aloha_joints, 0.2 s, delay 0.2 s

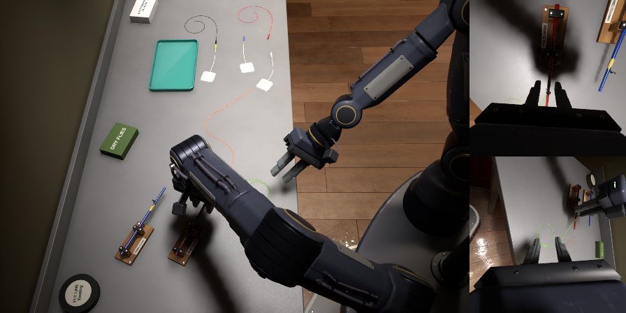R joints -4 26 24 124 15 3 59, 416 41 76, 36 63 -69, 67 34 66, 30. L joints 6 37 16 82 -32 68 -61, 537 210 56, 0 0 -100, 99 14 0, 28. Torso joints 447. Camera 165 536 1011, 34 -43 -84, -82 -57 -5
[0.101, 0.648, 0.278, 1.426, -0.557, 1.191, -1.068, 0.25, -0.073, 0.452, 0.411, 2.172, 0.257, 0.054, 1.025, 0.27, 0.447]

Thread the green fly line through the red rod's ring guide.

[0.102, 0.648, 0.277, 1.423, -0.554, 1.194, -1.059, 0.00, -0.074, 0.452, 0.410, 2.172, 0.257, 0.054, 1.025, 0.27, 0.447]
